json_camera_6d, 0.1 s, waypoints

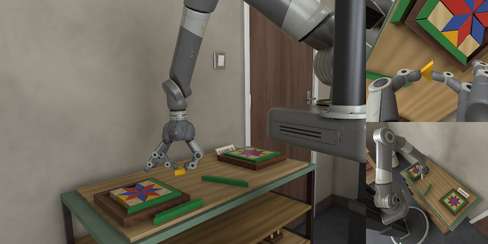R -9 163 948, 5 99 14, -96 1 27, 21, tips 0 -25 158, 30 111 168, 0 20 160, -30 111 167. Base. Camera 1182, -5 -99 -14
{"arm": {"position": [-0.009, 0.163, 0.948], "rotation": [-0.268, 0.148, -0.952, -0.962, 0.006, 0.272], "gripper": 0.021, "thumb": [0.000, -0.025, 0.158], "index": [0.030, 0.111, 0.168], "middle": [0.000, 0.020, 0.160], "ring": [-0.030, 0.111, 0.167]}, "base": [0.000, 0.000, 0.000]}

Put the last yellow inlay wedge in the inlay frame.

{"arm": {"position": [-0.088, 0.170, 0.919], "rotation": [-0.565, 0.140, -0.813, -0.824, -0.052, 0.564], "gripper": 0.006, "thumb": [0.000, -0.023, 0.157], "index": [0.030, 0.111, 0.168], "middle": [0.000, 0.016, 0.159], "ring": [-0.030, 0.111, 0.168]}, "base": [0.000, 0.000, 0.000]}
